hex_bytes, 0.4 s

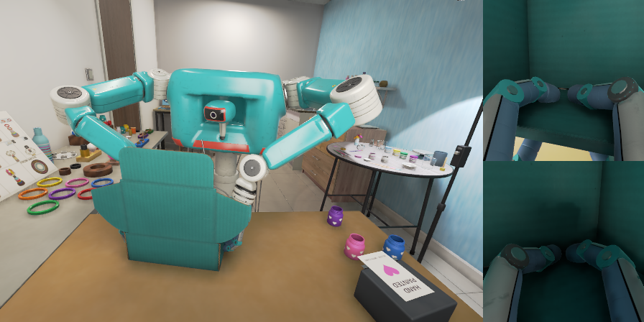R -246 406 480, 9 90 -42, -77 -20 -61, 13, tips 0 -12 122, 12 0 122, 0 14 123, -14 0 122. L -26 388 465, -34 91 -25, -60 -1 80, 17, tips 0 14 118, 14 0 118, 0 -16 119, -16 0 118. Base. Camera 425, 2 32 95, 100 -6 0

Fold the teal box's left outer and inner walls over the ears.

800800800800800800FFF8008008008008008008008008008008008007EA7F986B9EE694810E1180085582C8AA7DA8777E67868447947CD841800800800
